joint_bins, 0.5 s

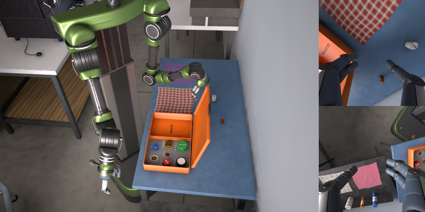R joints 18 27 111 157 103 25, 562 -420 281, 1 0 -100, -57 82 0, 66, tips 0 -42 145, 12 41 147, -12 40 146. L joints 22 -16 139 -33 -103 -133, 306 365 150, -4 -7 -100, 12 99 -7, 62, tips 0 40 145, 12 -39 146, -12 -40 147. Torso joints 673. Base. Camera 1193 -590 1334, -58 41 -70, 61 79 -5

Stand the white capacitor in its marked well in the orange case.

128 128 128 128 128 128 133 128 128 128 128 128 128 128 128 128 193 151 76 141 175 121 127 128 128 128 128 128 128 128 128 128 128 128 128 128
